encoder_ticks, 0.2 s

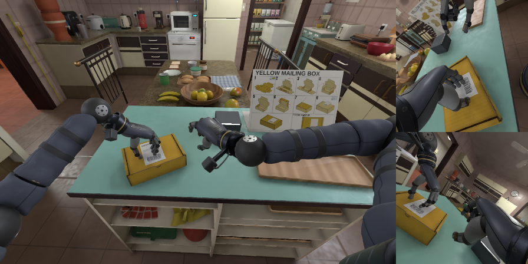R joints 92 64 -106 135 3 -52 92, 531 -154 158, 56 20 -81, 77 23 59, 32, tips 15 14 125, 15 80 125, 7 44 74, -10 40 66, -21 39 59. L joints 67 18 -55 75 82 -82 -32, 581 18 88, -8 4 -100, -18 98 5, 35, tips 15 -22 125, 21 -72 125, 4 -71 126, -12 -73 122, -28 -74 109. Torso joints 654. Base. Head -19 40. Camera 132 -27 536, 73 -25 -64, -32 -95 0
3095,2778,839,3585,2085,1452,3099,32,15,14,125,15,80,125,7,44,74,-10,40,66,-21,39,59,2807,2255,1426,2898,2978,1119,1687,35,15,-22,125,21,-72,125,4,-71,126,-12,-73,122,-28,-74,109,654,0,0,2048,1835,2502

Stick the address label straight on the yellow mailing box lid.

3095,2775,830,3581,2075,1453,3107,32,15,14,125,15,80,126,6,44,74,-10,40,65,-21,39,59,2787,2265,1421,2930,2970,1128,1703,35,15,-22,125,21,-72,125,4,-71,125,-12,-73,122,-28,-74,109,657,0,0,2048,1836,2501
